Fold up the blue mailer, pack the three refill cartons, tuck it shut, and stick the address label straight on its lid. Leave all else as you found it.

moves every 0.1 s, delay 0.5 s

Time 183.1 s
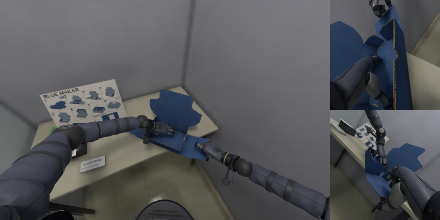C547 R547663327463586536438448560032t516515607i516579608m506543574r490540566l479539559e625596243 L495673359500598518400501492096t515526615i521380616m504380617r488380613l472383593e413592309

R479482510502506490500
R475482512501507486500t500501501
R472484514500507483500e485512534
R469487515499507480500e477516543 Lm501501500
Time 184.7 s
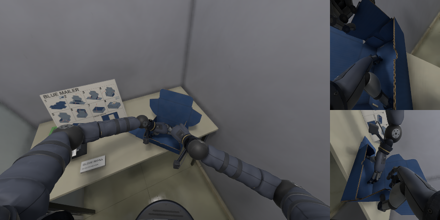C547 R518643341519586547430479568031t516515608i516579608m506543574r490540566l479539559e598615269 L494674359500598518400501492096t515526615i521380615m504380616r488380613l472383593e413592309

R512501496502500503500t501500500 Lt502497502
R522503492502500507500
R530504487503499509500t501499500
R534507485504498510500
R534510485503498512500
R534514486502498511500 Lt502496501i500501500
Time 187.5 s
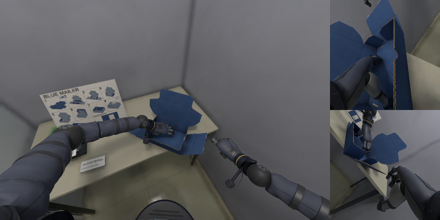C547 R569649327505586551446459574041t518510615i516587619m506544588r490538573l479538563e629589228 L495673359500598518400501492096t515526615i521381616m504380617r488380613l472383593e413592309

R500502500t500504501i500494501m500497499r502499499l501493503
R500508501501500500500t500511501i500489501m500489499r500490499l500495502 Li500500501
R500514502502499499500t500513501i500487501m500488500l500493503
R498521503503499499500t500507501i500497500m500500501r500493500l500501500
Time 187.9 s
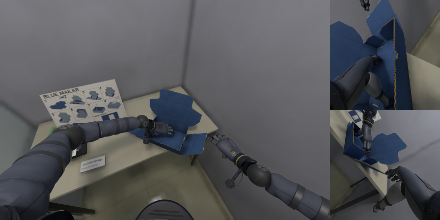C547 R568649327505586551446459574096t516489623i521605624m504599626r486601623l472594607e629589228 L495673359500598518400501492096t515527615i521381615m504380617r488380613l472383593e413592309

R495525505503498499500t500513501i500494501m500497500r500495500l500498501
R489519507t500503500i500497500m500496500 Lt502497501
R483508509501499499500m500496499
R480497509501499499500t500499499i500499499m500496500l500499501
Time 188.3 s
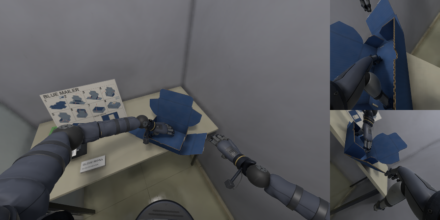C547 R569651327505585552446459573086t515495624i521597626m504596625r487597622l473594607e628590227 L495673359500598518400501492096t515526615i521381615m504380617r488380613l472383593e413592309

R481488509502499500500t500511500i500496500m500496500
R482483509502499500500t501527498i499487500m500492500
R481483509502499499500t500498500i499500500m500499500
R480484510504498499500i500504500m500502500 Lt502498502
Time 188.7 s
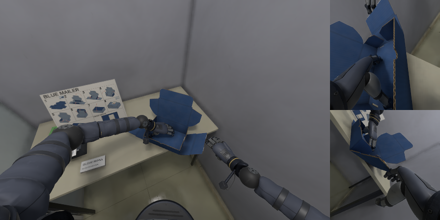C547 R565659329505583555444457571071t515506625i521590626m504592625r487590621l472592608e622600226 L494673359500598518400501492096t515526615i521381616m504380617r488380613l472383593e413592309

R479487511505496500500
R479491512506495500500i501504499
R478495513508494500500i500501500 Li500500499m500502501
R477498514509493500500
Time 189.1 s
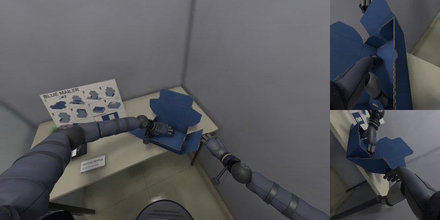C547 R557654333505582558442455568049t516520624i521582626m504585625r487590621l473590609e620603231 L495674359500598518400501492096t515526615i521381616m504380617r488380613l472383593e413592309

R478500514509492501500
R478504514509492501500
R478507513509493501500 Lt502497501
R479509513508494500500i501501499 Li500500501
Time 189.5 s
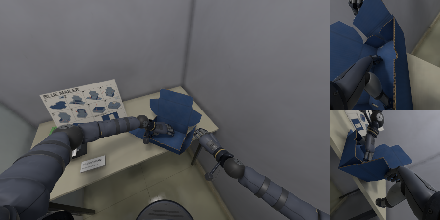C547 R548649338502576564438450561069t515505625i521589625m504589625r487590621l473590609e617607236 L495673359500598518400501492096t515526615i521381616m504380617r488380613l472383593e413592309

R481511512507495500500 Lm501501501
R484511511505497499500
R486511509503498497500i502505500 Lt502497501
R488510509502499497500
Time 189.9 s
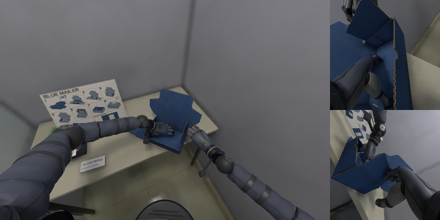C547 R538649345494567574432442546069t515504625i520588626m504589625r487590621l473590609e608615237 L495673359500598518400501492096t515526615i521381615m504380617r488380613l472383593e413592309

R489510508502499497500i502503500
R491508507
R493505506501500498500 Lm501502500
R497504504i501499501
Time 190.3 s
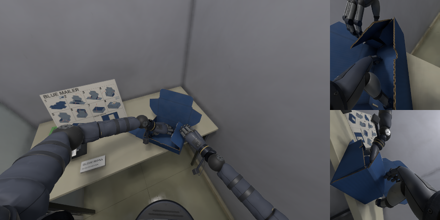C547 R530652350489559580429439536069t515504625i520588625m504589625r487590621l473590609e595625236 L495673359500598518400501492096t515526615i521380616m504380617r488380613l472383593e413592309

hold
R500502501t500501500i501498501
Ri500499500r500497500l500499500
Rt500505500i500497500m500498500r500494500l500496500 Lt502499501i501501500
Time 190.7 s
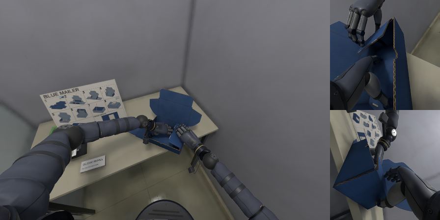C547 R526656352490557582427440533071t515504625i521591625m504589625r487590621l473590609e588628238 L494674359500598518400501492096t515525615i521380616m504379617r488380613l472383593e413592309

R501502501499500499500t501514500i500492500m500496500l500497500 Lm501502501
R502504501498500496500t502529497i500484500m500492499l499500499 Li501502500
R502506501497500494500t504543491i499476498m500489498
R501507501497500494500t504541490i500477498l499503498 Li500501501
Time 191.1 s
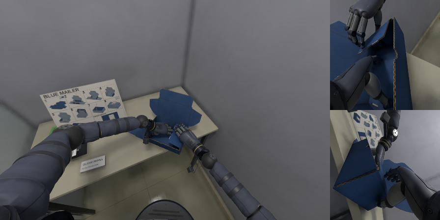C547 R525656353491557582426441533071t515504625i521591626m504589625r487590621l473590609e587628239 L494674359499598518400501492096t515525615i521380616m504380616r488380613l472383593e413592309

R500506500497499493500t504536489i500476496m500488498r500497500l499500498 Lt502498502
R498504500497499492500t504531490i500475495m500489499r500488500l499492498e523483525 Lt501497502i500498499m501499501
R498504500496500492500t504529490i500474494m500489499r500486500l499489498e522481527 Lt501494503i500500499m500500501
R498503500496500493500t505528489i500480495m500491499r500487500l500489499e518483526 Lt501492503i500501500
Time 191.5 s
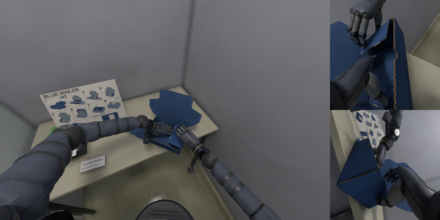C547 R526657353493558581424444534057t514513625i521586626m504583625r487584621l474583611e589627240 L494674359500598518400501492096t515526615i521381615m504381617r488380613l472383593e413592309

R499504499496499493500t505530488i500479495m500492499r500491500l500492500 Lt501493503i500501501
R499505499496499493500t505531488
R500506499496500492500t505533486i500477494m501491498r500496500l500497500 Lt502493503
R501508499495500492500t505534485i500477493 Lt502494503
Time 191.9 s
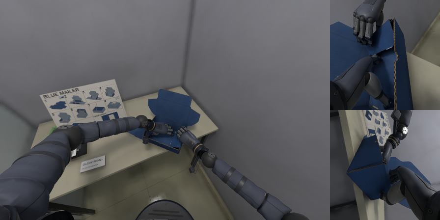C547 R527660352500562578419455536027t514529622i521572624m504569623r487577622l473578610e598622248 L494674359500598518400501491096t515527615i521381615m504381617r488380613l472383593e413592309

R501510499494500492500t504534484i500476493l500499500 Lt502495503
R502512499494501490500 Lt502496502i500500499m501500500
R503514498493501489500t503535483i500475492m501490497 Lt502497501i500499499
R505515498492501489500t504536482i500476493m501491498
